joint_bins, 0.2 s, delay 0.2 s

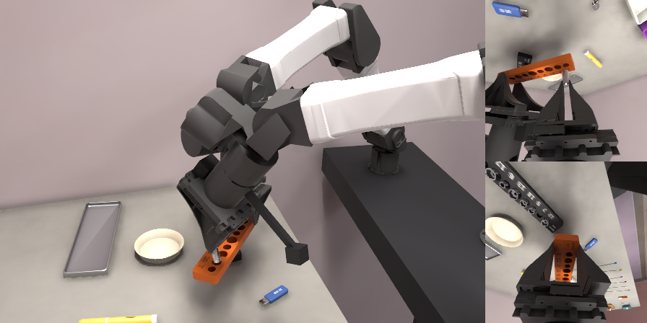R joints 30 35 75 62 85 -27, 421 -94 102, 7 15 -99, -84 54 2, 42. L joints 30 28 80 37 82 -12, 488 41 148, 43 -39 -81, 69 73 1, 10. Camera 533 616 589, -13 -88 -46, -99 15 0

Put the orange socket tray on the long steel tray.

128 128 128 128 128 128 108 127 134 123 129 127 128 0
